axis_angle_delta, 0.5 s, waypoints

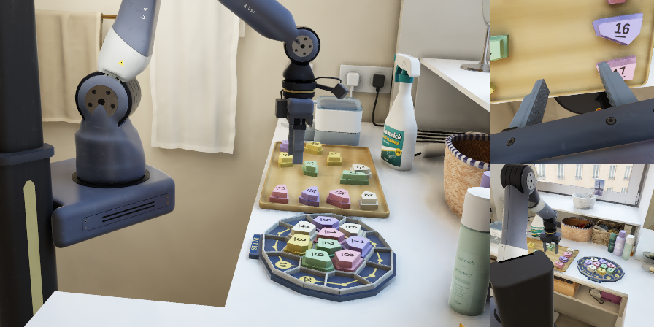R 310 -296 83, 0 -1 -100, -70 -71 1, 63. Base. Camera -629 -1000 414, 71 64 -29, 68 -74 4

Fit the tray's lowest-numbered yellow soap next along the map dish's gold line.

position: 12.9 12.4 -1.9; rotation: 0.02 -0.01 1.00 14.3
